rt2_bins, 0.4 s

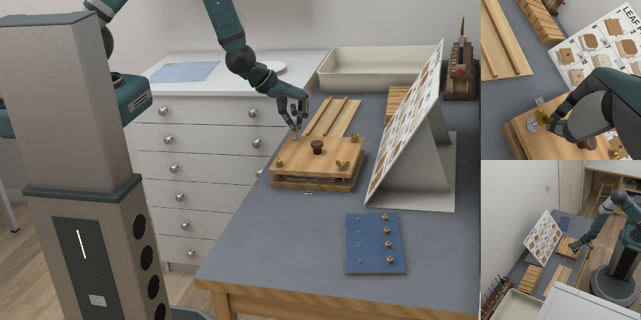R 257 -438 96, -2 -8 -100, 45 -89 6, 0, tips 15 38 124, 17 51 125, 6 45 62. Base. Camera -1109 -851 711, 83 35 -44, 34 -93 -12

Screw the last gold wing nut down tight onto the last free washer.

0 128 127 123 128 128 128 254 128 128 128 128 128 128 128 128 128 128 128 128
